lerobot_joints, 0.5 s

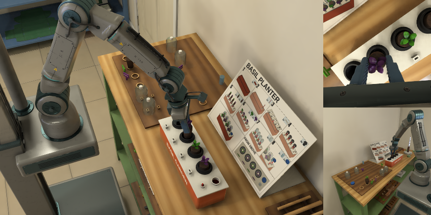R joints 14 18 -19 114 12 34 -12, 486 -249 155, 22 -12 -97, -49 -87 0, 32. Torso joints 524. Base. Camera 112 -1039 1174, 23 65 -73, 94 -35 -1
{"j1.pos": 14.0, "j2.pos": 18.3, "j3.pos": -19.5, "j4.pos": 114.3, "j5.pos": 12.1, "j6.pos": 34.1, "j7.pos": -11.7, "grip.pos": 29, "t1.pos": 524.0, "forward.pos": 0.0, "left.pos": 0.0, "turn_left.pos": 0.0}

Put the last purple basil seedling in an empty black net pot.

{"j1.pos": 15.9, "j2.pos": 21.5, "j3.pos": -17.6, "j4.pos": 116.5, "j5.pos": 14.7, "j6.pos": 28.8, "j7.pos": -14.2, "grip.pos": 26, "t1.pos": 524.0, "forward.pos": 0.1, "left.pos": 0.0, "turn_left.pos": 0.0}
